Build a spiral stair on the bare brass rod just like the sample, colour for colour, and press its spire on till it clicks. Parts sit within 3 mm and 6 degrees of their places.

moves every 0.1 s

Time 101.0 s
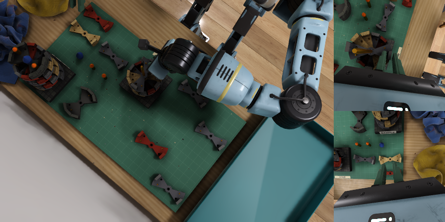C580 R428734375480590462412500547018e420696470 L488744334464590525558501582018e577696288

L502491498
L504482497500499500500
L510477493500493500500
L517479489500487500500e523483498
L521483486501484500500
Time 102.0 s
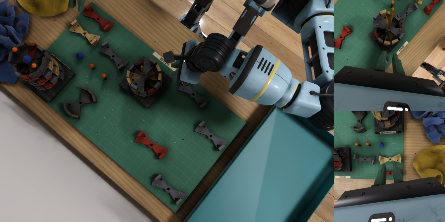C580 R428734375480590462412500547018e420696470 L505735323457590506515500599018e596689286

L521516487500482500500
L521517486500482500500
L521517486501482499500e519504501
L521517487501482499500e519504501
L520517487500482500500e518505501
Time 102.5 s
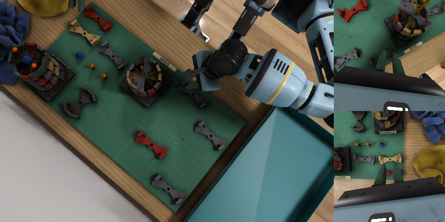C580 R428734375480590462412500547018e420696470 L516744315458590492481500598018e608692286

L521517487500482499500
L521517487500482499500
L521517487500483499500
L521516487500483500500
L521516487500483500500
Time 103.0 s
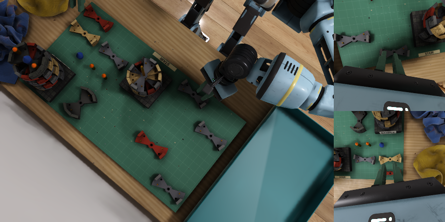C580 R428734375480590462412500547018e420696470 L527753308463590479450500586018e616696287

L517513490500486500500
L511508493500491500500
L505505497500495499500
hold
L500500500
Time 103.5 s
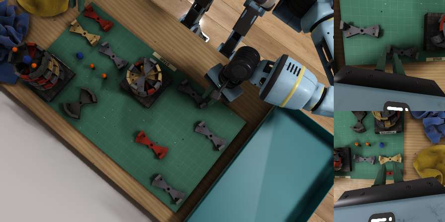C580 R428734375480590462412500547018e420696470 L531756306466591474439500579018e620699288

hold
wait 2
L498505498
L496511495
L495516494e497504498
L494517494
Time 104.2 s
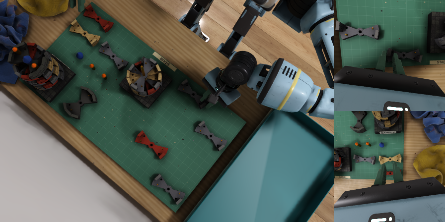C580 R428734375480590462412500547018e420696470 L530761304467591474439500580018e619700287

L495515496
L496512497
L498507498
hold
hold
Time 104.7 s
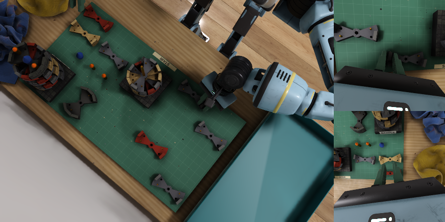C580 R428734375480590462412500547018e420696470 L528765302466591474439500580018e617703287

L500499500500500500482
hold
L500500500
hold
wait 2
L499490501500501500500
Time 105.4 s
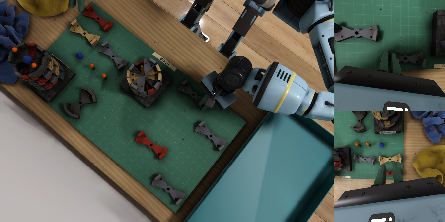C580 R428734375480590462412500547018e420696470 L528765302467591474439500580007e617703287

L497478501500502500500
Re500500500 L490464501500507500500e498481501
L483455503500512500500e493476501
L476453505500515501500e486477501
L471456506500517500500e482481499
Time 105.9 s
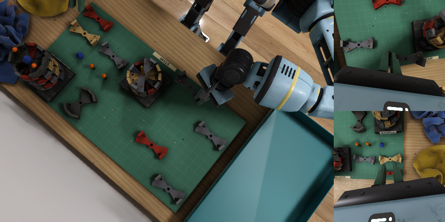C580 R428734375480590462412500547018e420696470 L523748304464591479450500587007e614693287

L466460506500519500500e476482499
L462464507500519500500e469482500
L458468508500519501500
L455470508500519501500
L455472508500518501500
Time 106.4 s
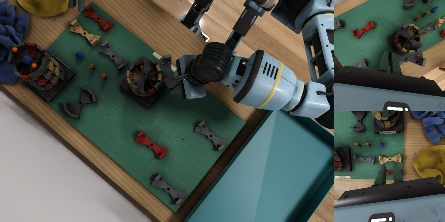C580 R428734375480590462412500547018e420696470 L500727308458591495487500599007e596685287

L457474508499517501500
L466479506499514501500
L476485504500510500500
L488492502500505500500
hold
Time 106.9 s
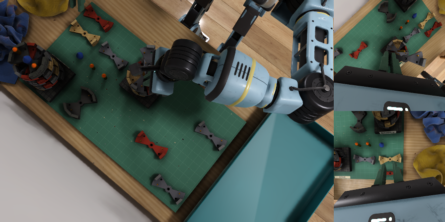C580 R428734375480590462412500547018e420696470 L485717311458591504509500600007e581682290

hold
hold
hold
hold
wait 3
L490501501
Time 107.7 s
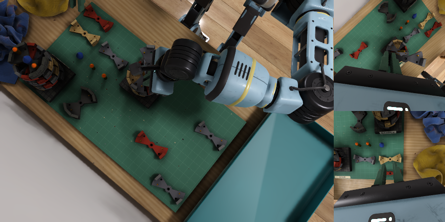C580 R428734375480590462412500547018e420696470 L484717311458591504509500600007e581682290

L482502501501500500500
L485504502
L493505501
L498508500e500500500
L500510500
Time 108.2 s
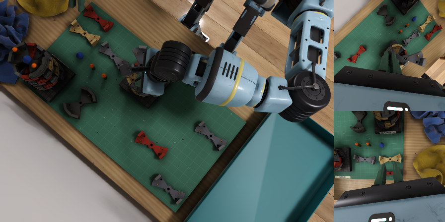C580 R428734375480590462412500547018e420696470 L479720311458591505510499600007e576683291

L501507500
hold
L500500500
hold
L500502500
L500513500
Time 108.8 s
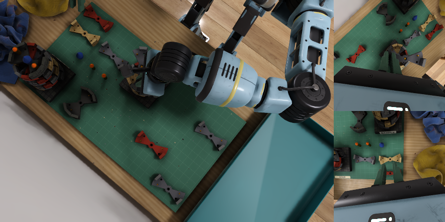C580 R428734375480590462412500547018e420696470 L479722311458591505510499600007e576683291

L500526500
L500532500
L500532500
L500525500
L500518500
